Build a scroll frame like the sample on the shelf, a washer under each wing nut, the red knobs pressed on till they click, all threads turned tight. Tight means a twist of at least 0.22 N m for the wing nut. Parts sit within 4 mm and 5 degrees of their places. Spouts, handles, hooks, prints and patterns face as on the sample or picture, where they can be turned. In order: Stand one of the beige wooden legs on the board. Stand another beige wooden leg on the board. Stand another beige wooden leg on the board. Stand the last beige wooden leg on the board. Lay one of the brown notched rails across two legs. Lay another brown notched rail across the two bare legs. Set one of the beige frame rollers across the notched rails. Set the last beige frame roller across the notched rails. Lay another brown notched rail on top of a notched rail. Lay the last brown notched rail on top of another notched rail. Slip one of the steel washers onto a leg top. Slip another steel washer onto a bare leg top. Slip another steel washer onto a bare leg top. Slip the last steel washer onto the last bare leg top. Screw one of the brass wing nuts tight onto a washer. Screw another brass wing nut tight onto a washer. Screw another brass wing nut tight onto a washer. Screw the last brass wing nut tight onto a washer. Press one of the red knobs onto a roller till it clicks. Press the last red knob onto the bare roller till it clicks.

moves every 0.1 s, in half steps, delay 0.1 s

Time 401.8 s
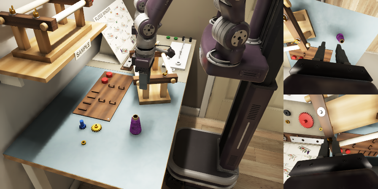C539 R497635515498600500490499400014e548530524 L501624422501600500474501403036e542510432

R502500502498614500500
R502500500498616500500
R502500500498616500500
R502500502498616500500
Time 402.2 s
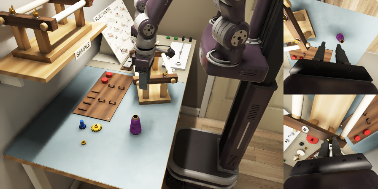C539 R497635515499600500420499441014e548530524 L501624422501600500474501403036e542510432

R502500502498616500500
R502498502498614502500
R502498502498614502500
R502498502498616502500
